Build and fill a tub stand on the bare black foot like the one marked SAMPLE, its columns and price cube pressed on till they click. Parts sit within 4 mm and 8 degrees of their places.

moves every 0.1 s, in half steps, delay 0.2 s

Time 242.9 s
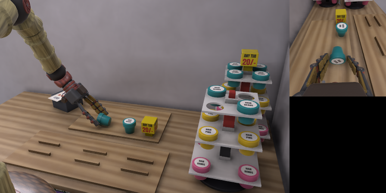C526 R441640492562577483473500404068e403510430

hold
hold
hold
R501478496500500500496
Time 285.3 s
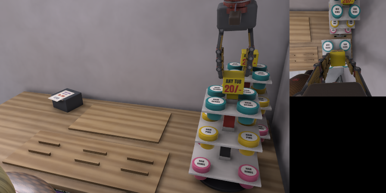C526 R561558413510599509595493469055e461467360

hold
R496504502
R497502503
R499502504
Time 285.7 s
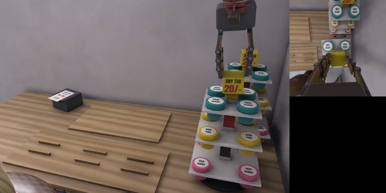C526 R560558413511599509595493469055e461467360

hold
R500504506
R502502504
R502502504
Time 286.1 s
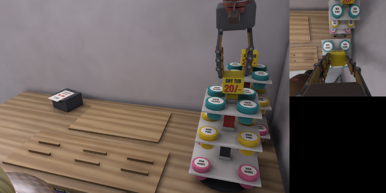C526 R561558413510599508595493469055e461468361

R503502506
R504502504
R503502503
R500502500
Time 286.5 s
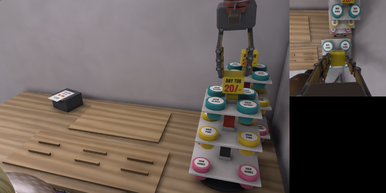C526 R561558414509599508595493469055e462468362

R497502500503498494500
hold
R497502500501498496500
hold
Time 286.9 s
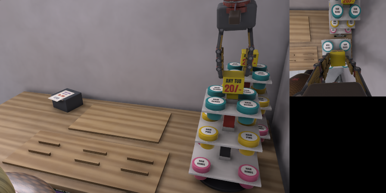C526 R561558414510599508595493470055e461468361

R499502499501498499500
R499502499499500499500
R497504500499500499500
R499504499
R501502496
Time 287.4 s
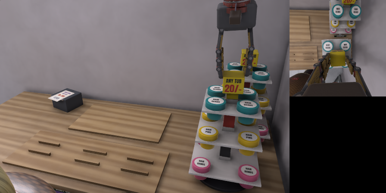C526 R561558414510599508595493471055e462468361

R498502496
R497504497
hold
hold
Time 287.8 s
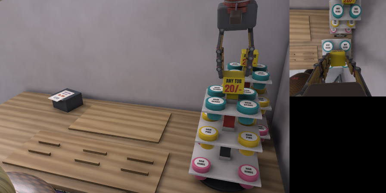C526 R561558414509599508595493471055e462468361

R499504499499502499500
R500504497
R500504494
R501504493
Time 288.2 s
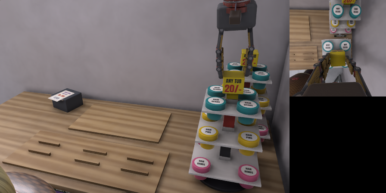C526 R561558414510599508595493470055e462468361

R501504490
R500504489
R500504489
R500504489
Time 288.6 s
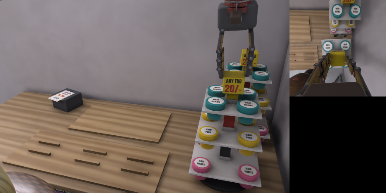C526 R561558413509599509595494470055e462468361

R498506487
hold
R497506486
R497506489494502497500
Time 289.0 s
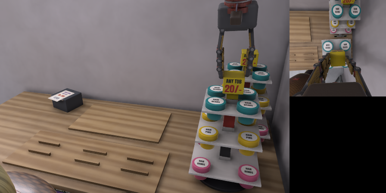C526 R561558413509599510595494470055e461467360

R497506494
R497506497494504500500
R497506500
R496506502496502499500
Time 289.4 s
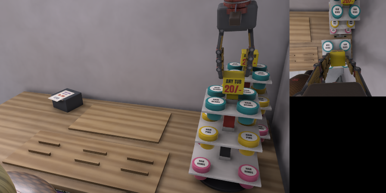C526 R561558413510599510595493469055e461467360

R497506503496500499500
R497506503497498497500
R497506503499498499500
R497504500
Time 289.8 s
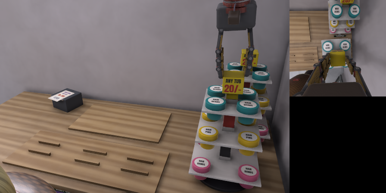C526 R561558413510599508595493469055e461468361

hold
hold
hold
R496504499501498499500
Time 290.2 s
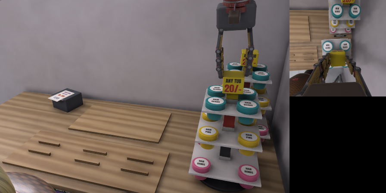C526 R561558414510599507595493469055e461468361

hold
R494504500
R496504502499500499500
R493506502
R493504502
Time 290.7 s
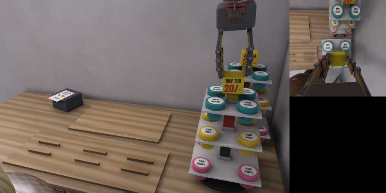C526 R561558414510599507595492470055e461468361

hold
R496504502
hold
hold
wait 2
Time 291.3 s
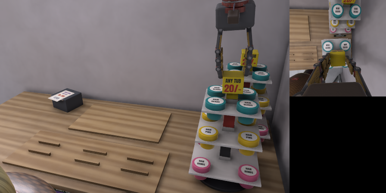C526 R561558414511599507595492470055e461468362

R493504502
R492504506
hold
R492504506
R490504507
R490504510
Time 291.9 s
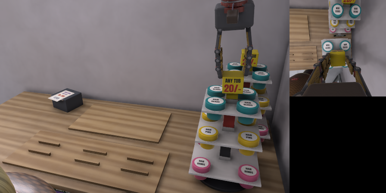C526 R560558414511599506595491470055e461468362

R492504512
hold
R496504507503498500500
R497504503501500499500
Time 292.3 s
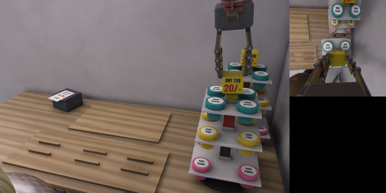C526 R560558414511599505595491470055e461468362

R497502500
R499498499
R498498496
R500500494
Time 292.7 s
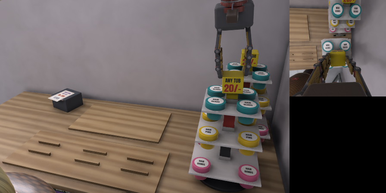C526 R560559414511599505595491470055e461468362

R498500493
R498502493
hold
R498504487499502499500
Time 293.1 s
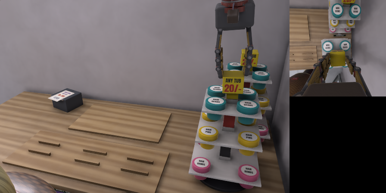C526 R561558414511599506595491470055e461468361

R497504489
R497504492
R496506493
hold
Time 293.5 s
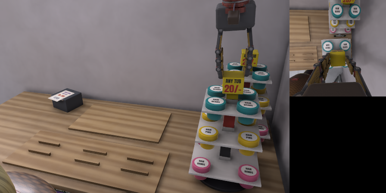C526 R561558413511599508595492470055e461467361

hold
R497504494
R496506496
R497506497
R499506499
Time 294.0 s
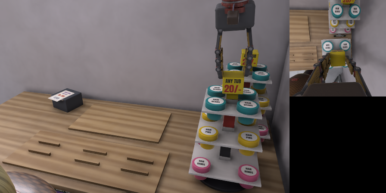C526 R560558413511599507595492469055e460467361

R497504500
R499504501
R500504503
R500504503
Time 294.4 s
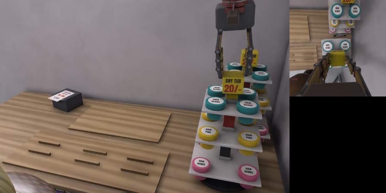C526 R561558414511599506595492469055e461468361

R502504504
R503504503
hold
R497504500
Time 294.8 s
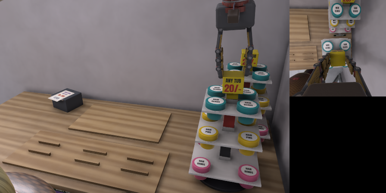C526 R561559414510599505595492469055e462469362

R497502500500498494500
hold
R497504500500498497500
hold
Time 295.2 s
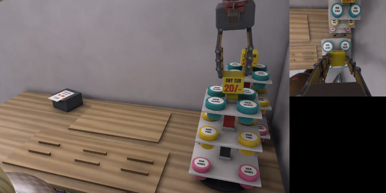C526 R561559414511599505595491470055e462468362

R501502499
R506502500
R506502500
R508502500
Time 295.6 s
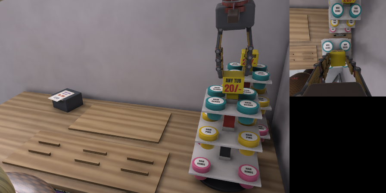C526 R561559414510599505595492470055e462469362

R510502498
R511502497
R511500497
R510500498500500492500
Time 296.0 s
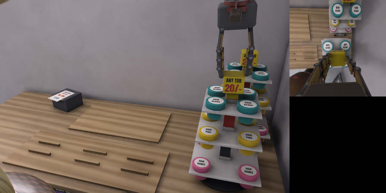C526 R561559414508600505595494470055e464470363

R506502497500502492500
R503502497501506490500
R500502497
R497502497500504492500
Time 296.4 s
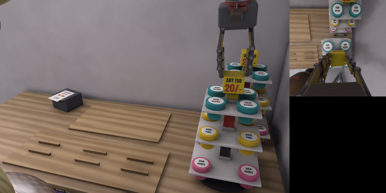C526 R561558414509599506595494469055e463469362

R497502497
R494504497500500494500
R494504497498496496500
R494504497497492494500
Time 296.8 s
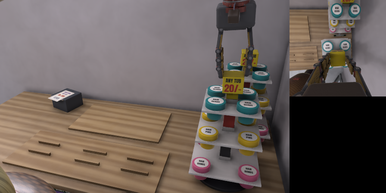C526 R561558414510599506595492469055e462468362

R496504499497490497500
R498504496
R500504494
hold
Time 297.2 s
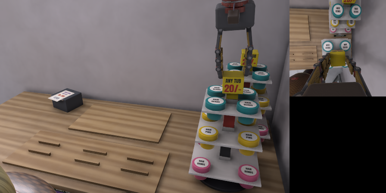C526 R561559414510599507595492471055e461468361

R498504493
R497504492
R498504490
R498504490
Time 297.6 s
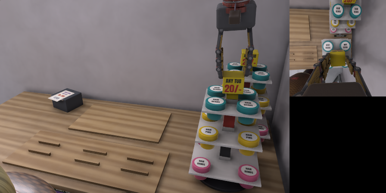C526 R561559414510599507596492471055e461468361

R498504487
R497504486
R495506485
R494506486493498496500
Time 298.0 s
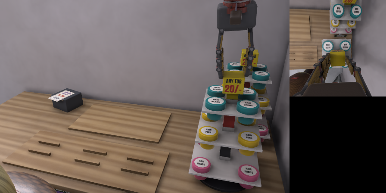C526 R561559413510599508596493472055e461467360

R495506490494506497500
R494506495494512497500
R496506499496516499500
R497506500496514502500
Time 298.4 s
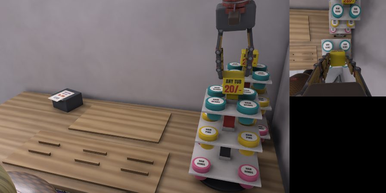C526 R560558413512599508595491469055e460467360

R499506501497508500500
R497506503497496497500
R497506503496488496500
hold
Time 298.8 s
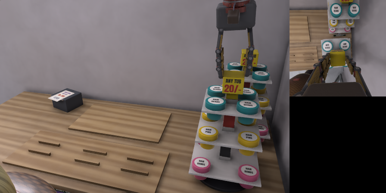C526 R561558413511599506595492469055e461468361

R499506501499496499500
hold
hold
R499498501499500501500
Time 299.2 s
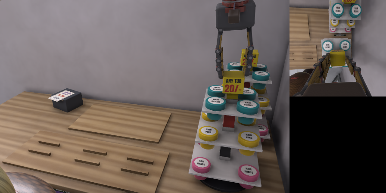C526 R561558414511599506595491471055e461468362

R500500500497500503500
R501500501497502503500
R500496500499502504513
hold
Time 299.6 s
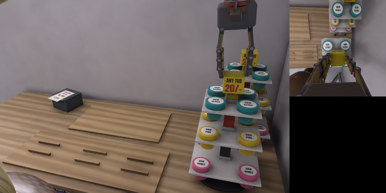C526 R561559414508600504596494471055e463469363

hold
hold
hold
hold
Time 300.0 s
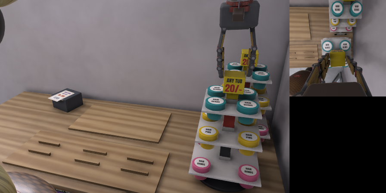C526 R562559414507600504595495471068e464470363

hold
R497500500
R497504500499502501500
R497508497496500504500
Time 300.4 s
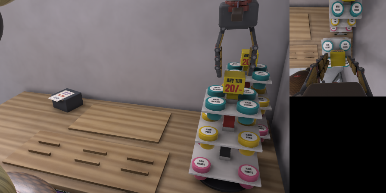C526 R562559414507600504595495471068e464470363

R497510497496500504500
R497510497496500504500
R496510499
R496506499496500502500
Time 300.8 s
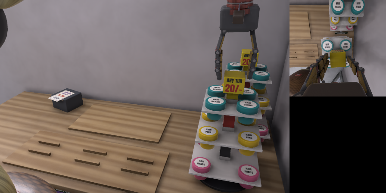C526 R562561414504600501595497470068e466472365

R497504497
hold
hold
R496496499
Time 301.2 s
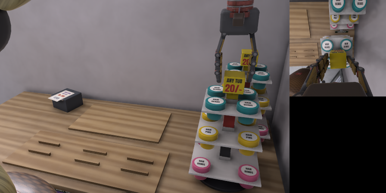C526 R562563414503600499595497470068e467473365

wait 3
R496496499
R493496499
hold
hold
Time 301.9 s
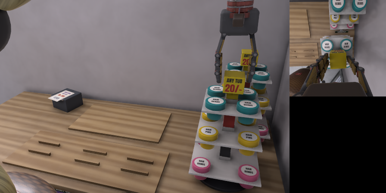C526 R561563414503600499595497470068e467472365

hold
hold
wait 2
R498496496501500501500
R501498496500500503500
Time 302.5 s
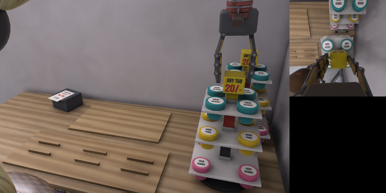C526 R561563414503600499595497470068e467472365

R501498496500500503500
hold
hold
R494496500500500500477
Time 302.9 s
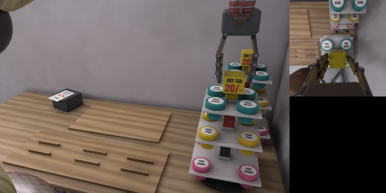C526 R562563413501600499595499470068e468473365

hold
R496498499
hold
hold
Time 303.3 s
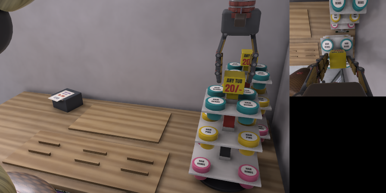C526 R562563414501600499595499470068e468473366

hold
hold
hold
hold
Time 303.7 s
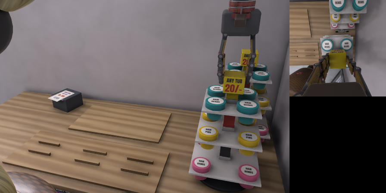C526 R562563413501600499595499470055e468473365

hold
hold
hold
R496502499
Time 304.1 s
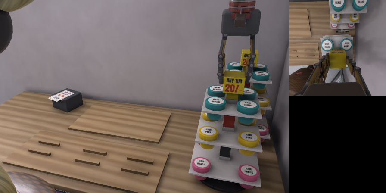C526 R562563413501600499595499470055e468473365

R496510499
R496518499
R496524499499500501500
R494532497
R494540497
R496546496499500504500
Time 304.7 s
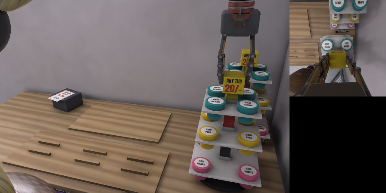C526 R561564413502600499595498470055e469474366

R494552497
hold
hold
hold
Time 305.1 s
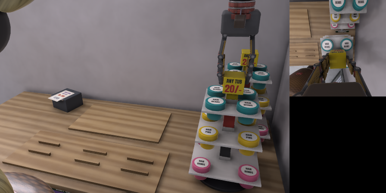C526 R561564413501600500595499470055e470474366

R496542496
R496532496499500501500
R496520496
R497510497
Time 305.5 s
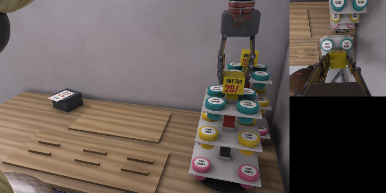C526 R562564413501600500595499470055e469474366

R497500497500500500500
R497490497
R497488497
hold
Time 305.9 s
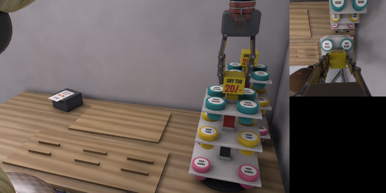C526 R562564413501600500595499470055e469474366

hold
R496488499499500499513
R496490499
hold
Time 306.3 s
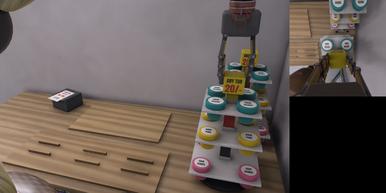C526 R562564413501600500595499470055e468473365

hold
R496498499500500500500
hold
hold
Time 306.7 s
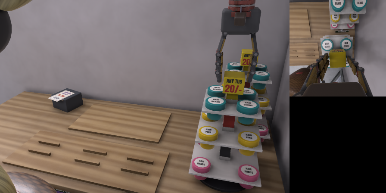C526 R562563413502600499595498470068e468473365

hold
hold
R496478499
R496458499
R493438496
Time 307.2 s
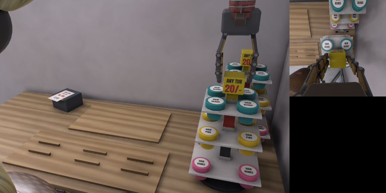C526 R562563413501600499595499470068e468473365

R483430489501500501540
R457432476501500501540
R427448461500500503540
R404468450500500503540
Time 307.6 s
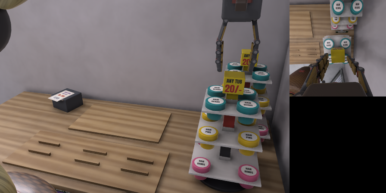C526 R560551412501600500595499470068e463468362

R398482448501500501540
R408494452500500500540
R424500458499500501540
R447502472497500503540
